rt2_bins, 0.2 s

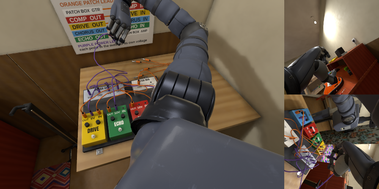R 365 -443 280, 41 43 -80, -70 71 3, 0, tips 17 36 106, 20 55 108, 6 45 63, -10 43 56, -22 42 51. L 522 285 229, 86 0 -50, -50 0 -86, 33, tips 15 -13 110, 15 -80 110, 7 -43 74, -10 -40 66, -21 -39 60. Base. Head -66 52. Camera 81 -70 539, 25 -56 -79, -91 -41 0

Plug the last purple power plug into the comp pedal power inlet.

0 122 132 125 132 124 128 255 128 128 128 128 129 128 128 128 128 128 128 128 128 128 128 128 128 128 128 128 128 165 128 128 128 128 128 128 128 128 128 128 128 128 128 128 128 128 128 128 128 128
